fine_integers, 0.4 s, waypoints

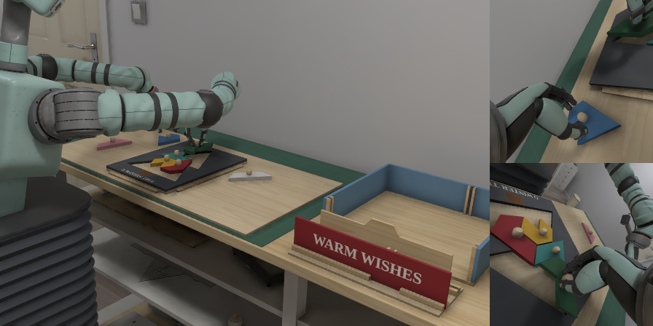R 597 -88 866, 5 -1 -100, -38 92 -3, 9, tips 13 28 105, 21 47 105, 6 51 105. L 657 112 853, 0 0 -100, -87 50 0, 39, tips 12 -13 105, 20 -65 105, 5 -65 105. Base. Camera -553 -1265 1409, 71 61 -35, 65 -76 2
59719,-8779,86607,-6038,30389,-354,858,1296,2780,10456,2058,4723,10520,559,5073,10499,65674,11156,85328,15715,-27180,11,3918,1246,-1339,10475,2032,-6512,10497,546,-6523,10526,0,0,0

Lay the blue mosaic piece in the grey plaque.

59800,-8784,85768,-5984,30390,-383,0,1365,3675,10161,1943,4361,10425,537,4705,10365,65732,11160,85289,15713,-27177,6,3924,1261,-1328,10388,2029,-6519,10494,542,-6518,10522,-4,6,-3
